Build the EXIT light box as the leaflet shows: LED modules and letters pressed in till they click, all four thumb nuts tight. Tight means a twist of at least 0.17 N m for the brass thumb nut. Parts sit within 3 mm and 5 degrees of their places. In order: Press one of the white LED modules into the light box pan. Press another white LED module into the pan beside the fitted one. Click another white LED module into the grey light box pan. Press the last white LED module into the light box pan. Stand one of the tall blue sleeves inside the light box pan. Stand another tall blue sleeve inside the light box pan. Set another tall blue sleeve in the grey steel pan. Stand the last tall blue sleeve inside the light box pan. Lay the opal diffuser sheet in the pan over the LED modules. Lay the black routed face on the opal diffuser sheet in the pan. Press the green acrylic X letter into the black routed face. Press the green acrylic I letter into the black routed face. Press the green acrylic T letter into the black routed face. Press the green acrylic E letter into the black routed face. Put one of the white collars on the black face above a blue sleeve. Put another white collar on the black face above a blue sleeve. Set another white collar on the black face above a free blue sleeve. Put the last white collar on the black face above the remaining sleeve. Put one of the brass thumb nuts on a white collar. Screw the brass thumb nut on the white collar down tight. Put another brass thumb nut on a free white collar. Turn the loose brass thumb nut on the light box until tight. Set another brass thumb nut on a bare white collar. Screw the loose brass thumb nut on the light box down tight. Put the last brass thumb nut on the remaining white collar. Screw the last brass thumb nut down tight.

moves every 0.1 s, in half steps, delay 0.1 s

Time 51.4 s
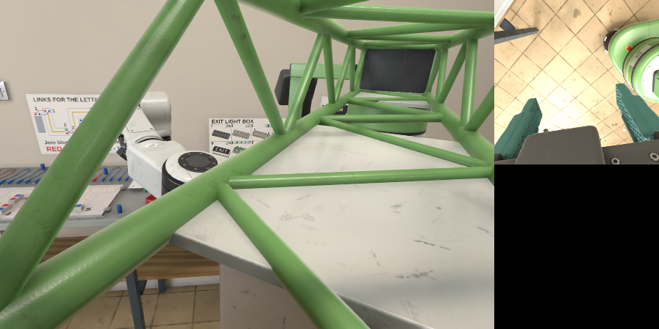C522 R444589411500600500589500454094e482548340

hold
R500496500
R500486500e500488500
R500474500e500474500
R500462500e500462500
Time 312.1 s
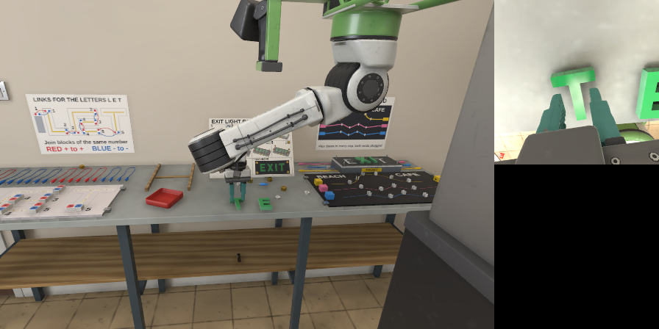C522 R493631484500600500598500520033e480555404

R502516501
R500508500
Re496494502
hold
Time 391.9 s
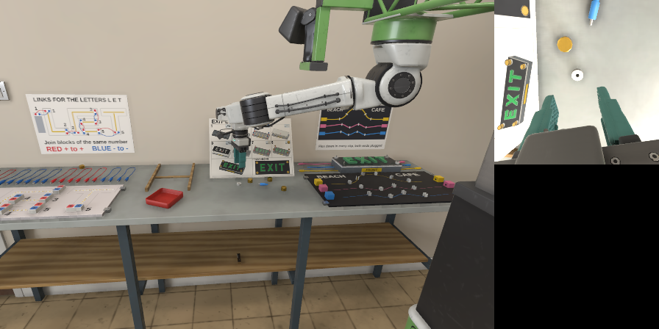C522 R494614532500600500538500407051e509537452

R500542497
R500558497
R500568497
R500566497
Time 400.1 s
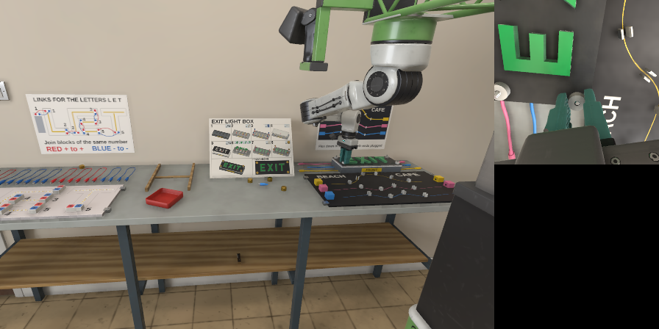C522 R629624573500600500538500407020e568549519

R500506500499500502509
hold
hold
hold
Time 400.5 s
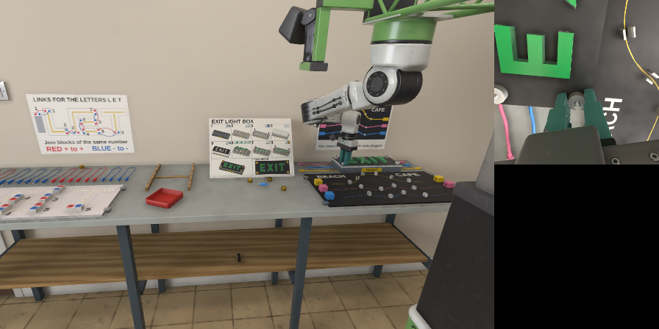C522 R629625574500600500538500407025e569550519

hold
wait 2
R498490499e494488501
R498476499
R494460495
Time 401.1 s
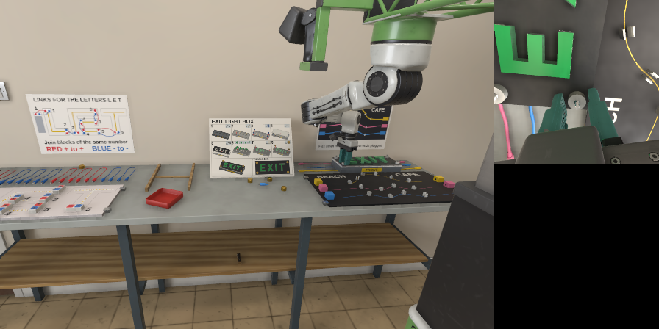C522 R629624573500600500538500407029e569549520

R485452489500500500521
R466458478
R447470467
R430486454e421492462
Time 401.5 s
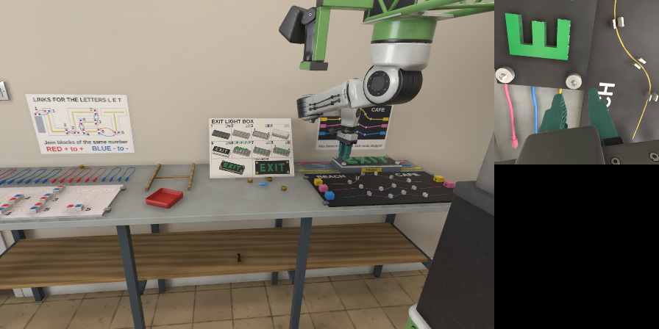C522 R626616572500600500538500408029e563545519

R418496446
R412500444
R412500444
R413502442
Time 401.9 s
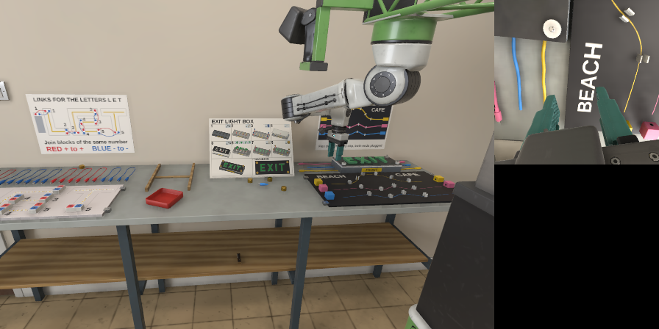C522 R608614560500600501538501408050e545545508

R413502442e427496430
R412502444e430490427
R412500444e435488423
R413500442
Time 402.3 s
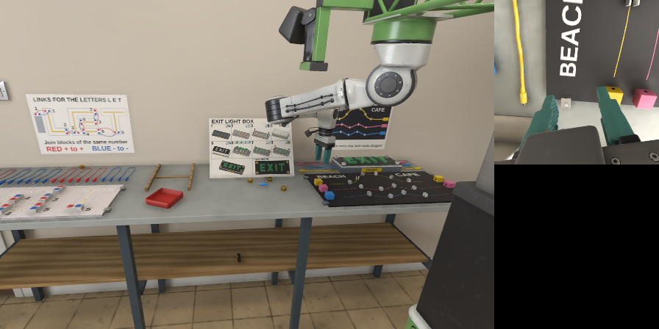C522 R590614548500600501538501408050e529544493

R412502444
R414502445
R414500445
R415500443e462482413
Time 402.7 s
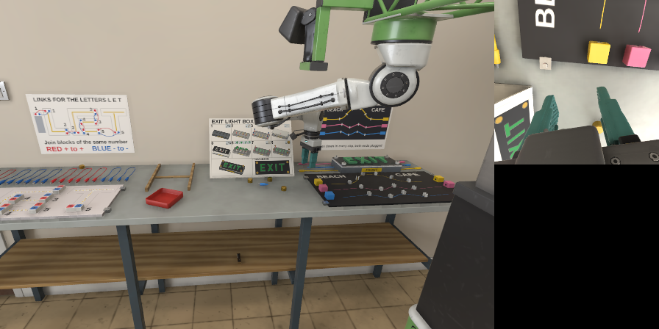C522 R571614536500600500538501407050e517543475

R414500445
R419502448
R428502453
R447500464
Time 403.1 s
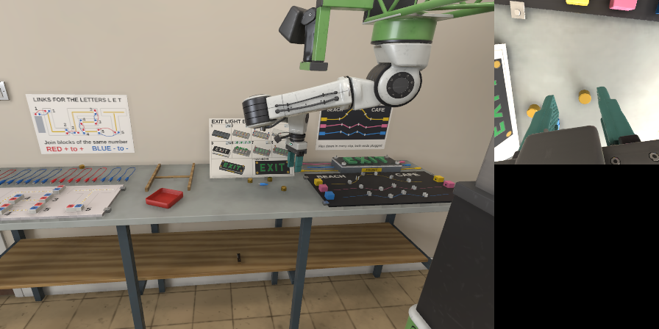C522 R553615524500600500538501407050e510539456

R466498478
R484500491
hold
hold
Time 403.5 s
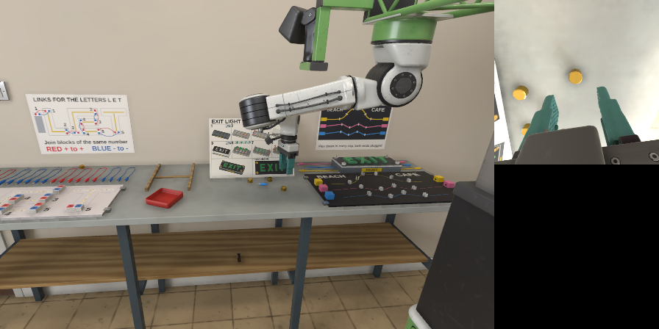C522 R545615519500600500538500407050e509538447

hold
R500508500500500500492
R500520500
R499540502
R497554500
